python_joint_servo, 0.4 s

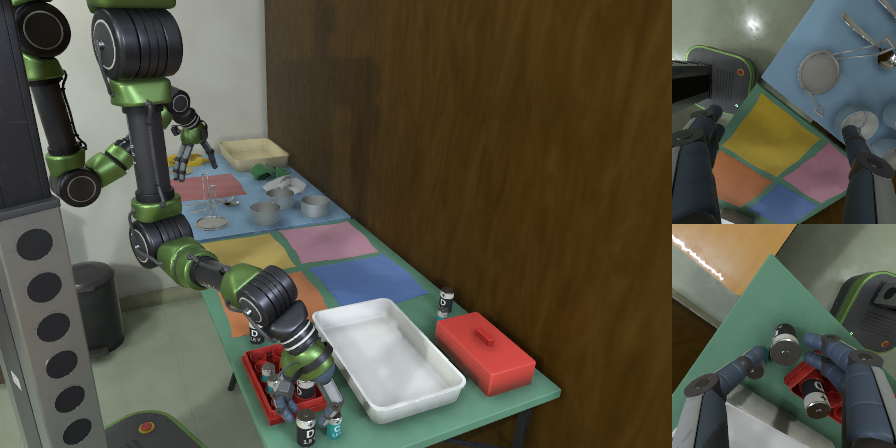R joints 93 -5 105 18 -64 151, 87 -634 862, -1 0 -100, -39 92 0, 41, tips 0 -30 145, 12 29 146, -12 29 146. L joints -5 -2 131 -10 -90 -168, 462 202 1026, 0 0 -100, 98 17 0, 126, tips 0 75 145, 12 -74 147, -12 -74 147. Torso joints 698. Base. Camera -408 -1111 1523, 70 60 -40, 66 -75 3
right.servo_j([1.629, -0.089, 1.834, 0.314, -1.122, 2.641])
right.gripper.move(0.041)
right.move_thumb(0.000, -0.030, 0.145)
right.move_index(0.012, 0.029, 0.146)
right.move_middle(-0.012, 0.029, 0.146)
left.servo_j([-0.096, -0.039, 2.291, -0.172, -1.571, -2.933])
left.gripper.move(0.126)
left.move_thumb(0.000, 0.075, 0.145)
left.move_index(0.012, -0.074, 0.147)
left.move_middle(-0.012, -0.074, 0.147)
torso.move(0.698)
base.move(0.000, 0.000, 0.000)

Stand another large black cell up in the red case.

right.servo_j([1.635, -0.090, 1.826, 0.326, -1.112, 2.631])
